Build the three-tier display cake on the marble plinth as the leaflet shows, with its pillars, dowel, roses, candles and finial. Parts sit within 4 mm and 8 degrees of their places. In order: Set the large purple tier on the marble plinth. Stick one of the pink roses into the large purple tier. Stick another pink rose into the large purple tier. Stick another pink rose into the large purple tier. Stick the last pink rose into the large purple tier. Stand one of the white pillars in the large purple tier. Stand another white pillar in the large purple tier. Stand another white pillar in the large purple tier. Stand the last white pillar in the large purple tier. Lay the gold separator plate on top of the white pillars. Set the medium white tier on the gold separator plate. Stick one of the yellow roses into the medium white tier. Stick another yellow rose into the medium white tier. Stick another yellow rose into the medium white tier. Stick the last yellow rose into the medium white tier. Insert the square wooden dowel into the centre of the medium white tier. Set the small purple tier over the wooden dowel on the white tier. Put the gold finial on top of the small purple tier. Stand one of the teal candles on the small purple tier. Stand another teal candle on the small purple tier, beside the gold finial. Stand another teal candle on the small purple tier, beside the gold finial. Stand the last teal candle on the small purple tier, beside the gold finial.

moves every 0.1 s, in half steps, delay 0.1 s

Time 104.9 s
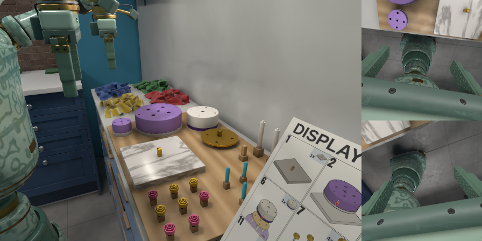C523 R447529360500600499530499405110e441498292 L445531434500600500531500405110e406483495

hold
B501500500
B504500500
R500500500 L500500500 B509499501
B513499501
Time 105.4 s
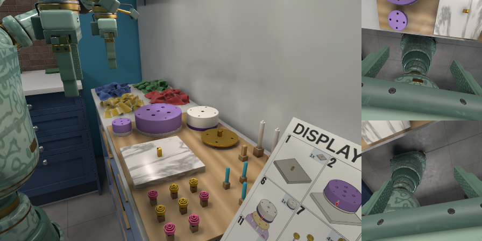C523 R448529360500600499530499405110e442498292 L445531434500600500531500405110e407483496

B517499501
B520498501
B523498501
B525498501
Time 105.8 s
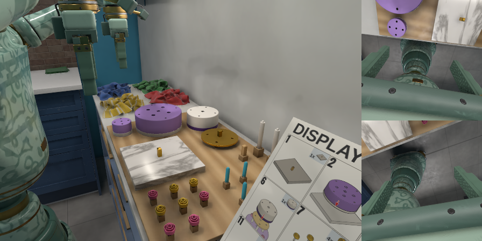C523 R456529362500600499530499405110e449498294 L453531436500600500531500405110e414483497

B526498501
B526498502
B525498502
B524498501
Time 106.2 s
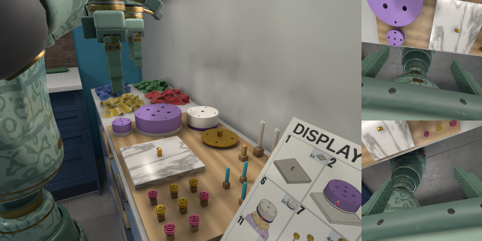C523 R467529365500600499531499405110e460498297 L464531439500600500532500405110e424483500

B522498501
B519498501
B515499501
B511500500
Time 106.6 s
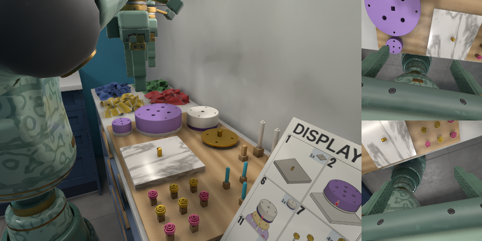C523 R476529367500600499531499405110e470498300 L473531441500600500532500405110e433483502

B507500500
hold
hold
hold
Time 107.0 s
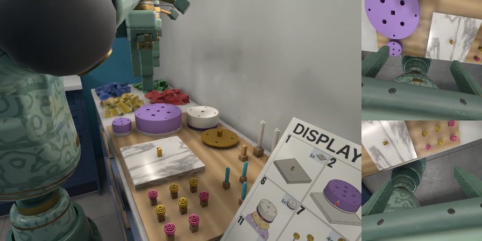C523 R478529368500600499531499405110e473498301 L475531442500600500532500405110e436483503

hold
hold
R501502518500504500500 L497482516500498500500
R503508539502510502500 L492464535498492502500
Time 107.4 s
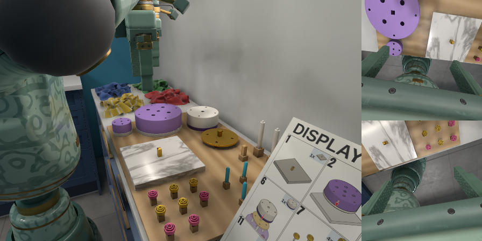C523 R478529368500600499531499405110e473498301 L475531443500600500532500405110e436483503

R504528560503520505500 L487462563495482503500
R505546568503530507495 L485472585493472503495
R505554566505534509500 L484492591491466505500
R504550558507536509500 L486514583491464505500
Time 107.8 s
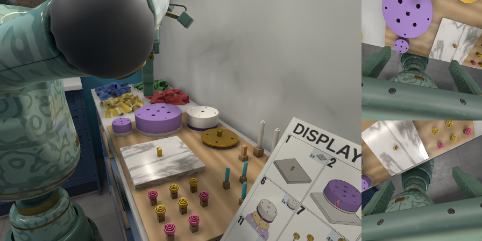C523 R479536381496600501514502401105e480500310 L472524457498600495547497412105e428481512

R503548551507536509500 L485528573493464505500
R504546549505538509495 L487534565493462505495
R504544547505538507500 L488540559493462505500
R504542545507536507500 L490544555491464505500
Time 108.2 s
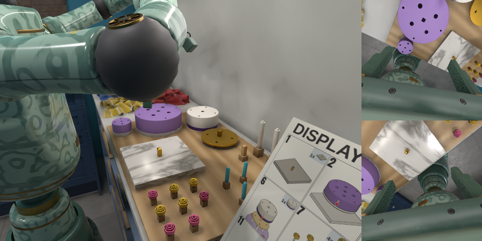C523 R480547392490599506486505401100e486509318 L470530472497599488569493428100e418488524

R503540543507536509500 L489544551491464505500
R503540541505538509496 L490544545491464505496
R503540543505538507500 L492548543493464505500
R505540543507536507500e504550523 L493550541493464505500
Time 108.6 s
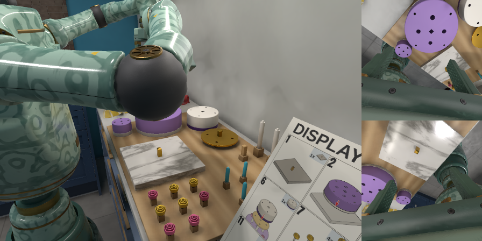C523 R481556401487598513459507409096e488518324 L468540483498598481586492450096e410497532

R505540541507536509500e502552523 L491552539491464505500
R503542541505536509495 L491554539491464505495
R503540543505536507500 L494556537491464505500
R505542543505536507500 L494558535491464505500
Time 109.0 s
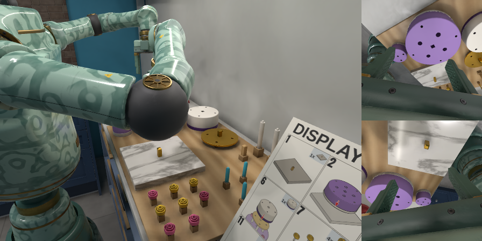C523 R482565411485597520436506424091e489528329 L467552492500597474597493476091e402505537

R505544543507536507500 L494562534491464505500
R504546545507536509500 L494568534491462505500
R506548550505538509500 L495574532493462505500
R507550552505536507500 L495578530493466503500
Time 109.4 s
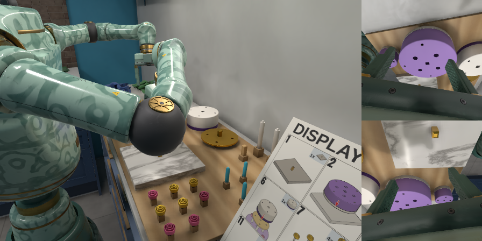C523 R483575421485595528417504445091e488538335 L466566499505595468600496504091e395513540

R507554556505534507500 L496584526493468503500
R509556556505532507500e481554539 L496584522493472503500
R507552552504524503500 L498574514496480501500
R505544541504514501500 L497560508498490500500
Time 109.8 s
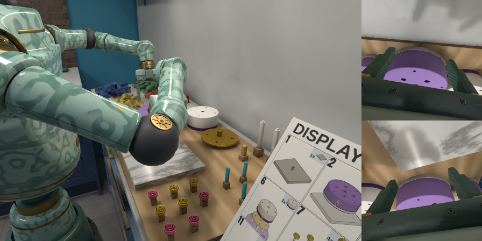C523 R485587433488593534406500467091e485548343 L465585505509593465596500526091e390521541

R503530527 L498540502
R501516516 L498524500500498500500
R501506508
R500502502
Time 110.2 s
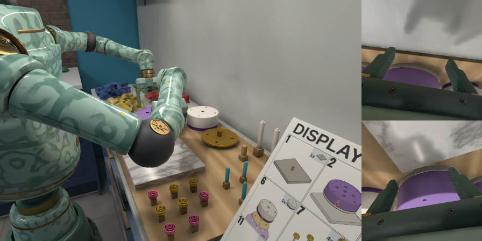C523 R486593438489593536404500471091e483553348 L465593505511593464596501530091e390524541

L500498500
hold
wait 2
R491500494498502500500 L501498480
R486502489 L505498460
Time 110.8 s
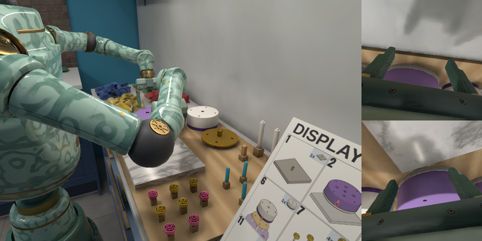C523 R486593438489593536404500471091e483553348 L465593506511593465596500530091e390524541

R489500492 L508498444500500498500
L510498441
R498500500 L509498451
L504500466
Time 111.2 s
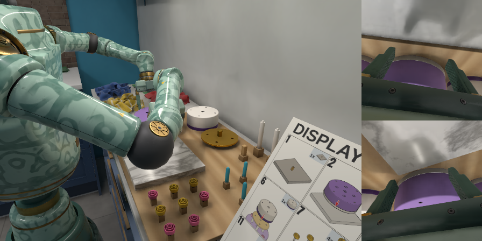C523 R484593437490593535404500472091e483553347 L467593495511593465596500530091e394525540

L501500484
R500498500
hold
hold
R496498510 L505494493
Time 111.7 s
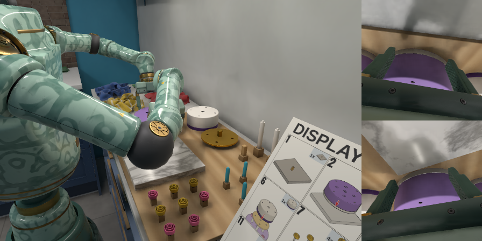C523 R484593437490593535404500472091e483553347 L468593491511593465596500530091e396526539

R493498517498500500500 L511492486
R493498519 L511494482
R495500517 L509496483e515494496
R495500515 L505496485498500500500
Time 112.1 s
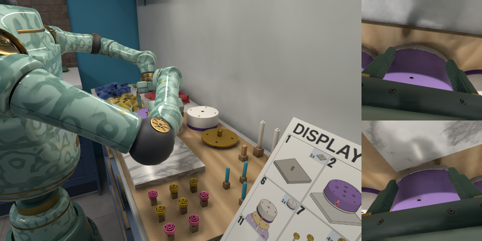C523 R483593440490593534404500472091e483553351 L469592488511593465596500530091e399526538

R496498511 L502498486
R497498508
L501500494500500500500
hold
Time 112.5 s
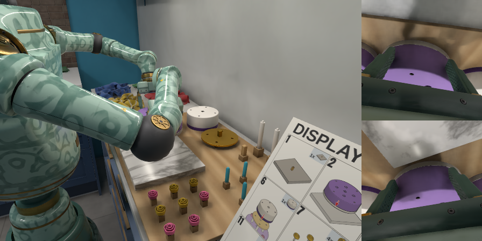C523 R483593442490594534404500471091e483553353 L470591486511593464596500529091e400525538

hold
R497496506 L501496492
R495490507 L501492492
R495480507 L501482492
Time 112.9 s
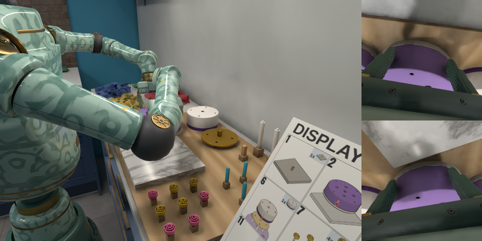C523 R483593442490594533404500471091e483552353 L470591486511593465596500529091e401525538

R497468506 L504470489
R507456493 L514456476
R518446479 L525448462
R525442462 L532442447
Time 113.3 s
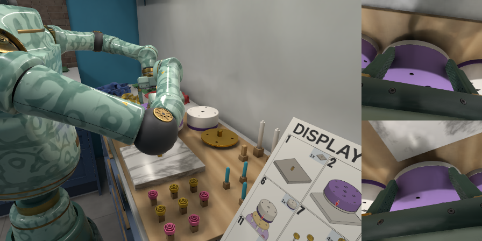C523 R484586440490594533404500471091e485549353 L472584485510593465596500529092e402523538

R527442452e508478453 L535442437496500499500
R524446441504502501500 L535448427
R521454435 L532454420
R518462430504502501500 L527462415496500497500
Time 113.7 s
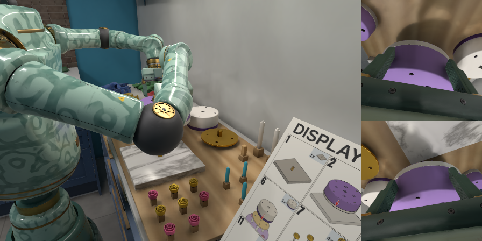C523 R491575428490594533404500472092e487543343 L478574472509593465596501528092e412519534

R515470425 L524470411
R512478421 L520478406496502497500
R508486420504502503500 L516484405
R500496419 L508494404
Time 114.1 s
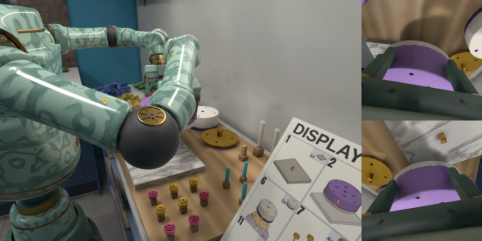C523 R495570410491594534404501473092e486538327 L483569455509593465596501527092e424517526

R494504420502502500500e464504425 L502502405
R485514422 L494512408496502497500
R478522429502502502500 L485520412
R469528444 L476524429
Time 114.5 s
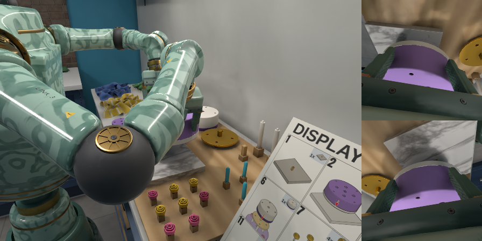C523 R494572392492594534404501474092e478538309 L482571437509594466596501527092e434519516

R466528464 L470524448
R470522485 L475520469
R478514498 L483512481
R487506504 L492504488
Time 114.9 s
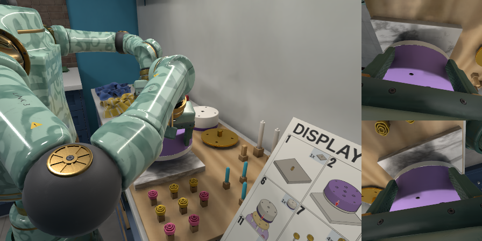C523 R488577384491594534404501474092e470538299 L477576429509594466596501527092e438522512

R493500507
hold
hold
R493502507504502503500 L499500492496502497500
R491506507 L497504491
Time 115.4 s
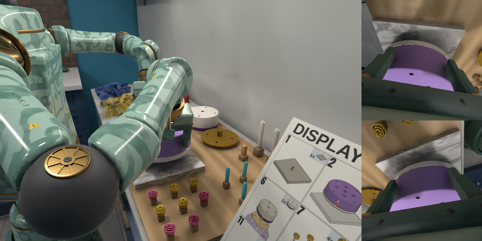C523 R487578384491594534404500474092e469538298 L476577429508593465596501526092e438523512

R491508507504502503500 L497508491
R495510507 L499510492
R497514508 L499514492
R497518508 L499518492
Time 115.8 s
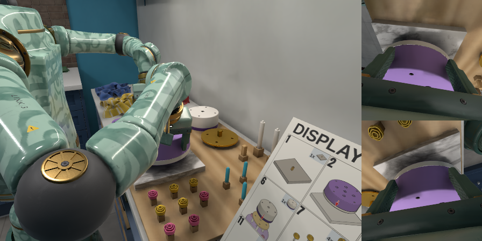C523 R487580384491594534403500474092e469539298 L476579429508593465597501526092e437524512

R495520507 L499520492
R495524507 L499522492
R495524507 L499522492
R497520508 L500520490
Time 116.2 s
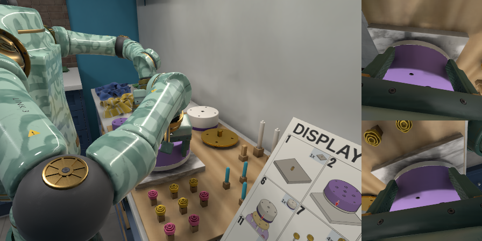C523 R487585384491594534403500474092e468541298 L476584429508593465597501526092e437527512

R497510508 L500510490
hold
hold
R497500504 L501500496498500500500
R500500498500500500500 L500498502500500500500
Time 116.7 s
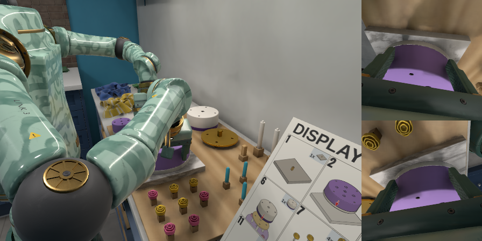C523 R487587384491594534403500474092e467542298 L476586429508593465597501526092e437528512

R502496490 L496496510
R503490484 L495492515
R503474484 L495476515
R502460486500498500493 L497460516500502500500
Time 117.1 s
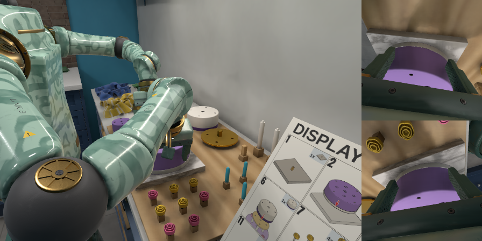C523 R487586382491594534404500474091e467541297 L475585431508593465596501526091e436528513

R497458483496488497500 L496454526505510497500
R490464476493478495491 L496454536509518495500
R486478473491472492500 L497462540513526494500
R487492471491470492492 L497468540516530493500
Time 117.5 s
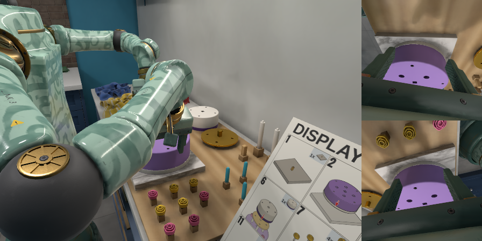C523 R486578377490595530407502463075e467536295 L474575437508595469599497517091e434521517

R489502470489468492500 L495472538517532493500
R488506474490468490492 L496476534517532493500
R490510476490468490500 L498478534517532493500
R492514476489468492492 L498480534517530493500
